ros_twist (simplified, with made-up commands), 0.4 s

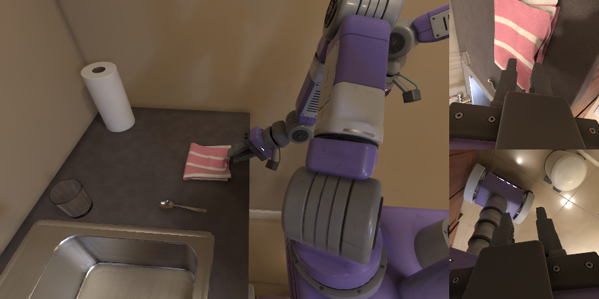R 400 -20 198, 0 1 -100, 65 -76 0, 33. L 362 318 57, 5 76 -64, -4 -64 -76, 22. Camera -148 309 638, 67 5 -74, 8 -100 0

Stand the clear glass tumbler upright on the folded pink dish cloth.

right_twist: {linear: {x: 0.000, y: 0.000, z: 0.000}, angular: {x: 0.00, y: 0.00, z: 0.00}}
right_gripper: {position: 0.033}
left_twist: {linear: {x: -0.002, y: -0.010, z: 0.015}, angular: {x: 0.00, y: 0.00, z: 0.00}}
left_gripper: {position: 0.025}
